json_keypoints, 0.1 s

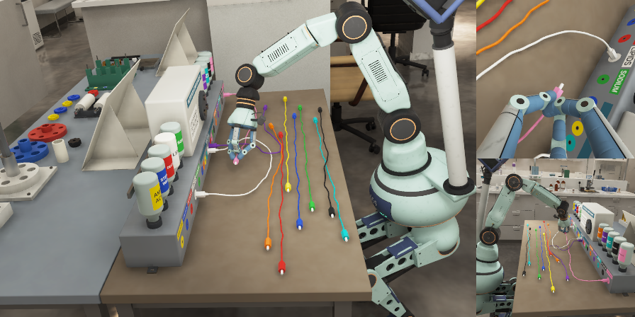R 532 -35 71, 35 41 -84, 93 -20 30, 5, tips 0 -7 145, -10 -6 126, -6 12 149. Base. Camera 819 1266 767, -19 -86 -47, -96 26 -9
{"arm": {"points": [489.6, -83.5, 171.9, 520.2, -32.2, 67.1, 543.8, -37.1, 74.6], "thumb": [0.0, -6.9, 145.1], "index": [-10.4, -5.6, 126.4], "middle": [-6.1, 11.8, 148.7]}, "base": [0.0, 0.0, 0.000]}

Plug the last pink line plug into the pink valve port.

{"arm": {"points": [480.1, -96.3, 178.2, 518.1, -52.6, 72.5, 536.0, -59.5, 78.0], "thumb": [0.0, 5.2, 138.4], "index": [-10.5, -5.4, 126.8], "middle": [2.5, -2.5, 142.1]}, "base": [0.1, -0.1, 0.000]}
